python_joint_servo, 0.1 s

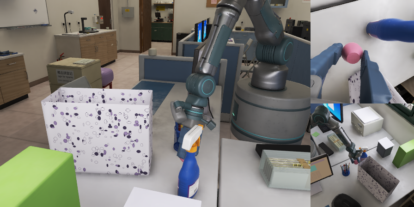R joints -56 46 108 14 8 76, 359 505 78, 15 28 -95, 53 79 31, 52. Torso joints 244. Camera 272 1189 543, 25 -89 -37, -96 -27 1
arm.servo_j([-0.980, 0.802, 1.878, 0.244, 0.142, 1.330])
arm.gripper.move(0.052)
torso.move(0.244)

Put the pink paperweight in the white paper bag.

arm.servo_j([-0.963, 0.691, 1.940, 0.229, 0.119, 1.348])
arm.gripper.move(0.042)
